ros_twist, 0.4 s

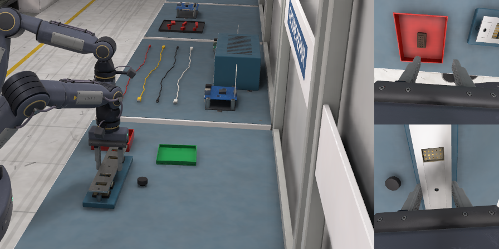R 484 -28 58, 0 0 -100, -98 22 0, 53. L 478 229 127, 0 0 -100, -21 -98 0, 60. Camera 470 -1727 886, 13 92 -38, 99 -13 3

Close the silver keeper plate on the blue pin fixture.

right_twist: {linear: {x: 0.003, y: 0.002, z: -0.022}, angular: {x: 0.00, y: 0.00, z: 0.00}}
right_gripper: {position: 0.044}
left_twist: {linear: {x: 0.000, y: 0.000, z: 0.000}, angular: {x: 0.00, y: 0.00, z: 0.00}}
left_gripper: {position: 0.060}
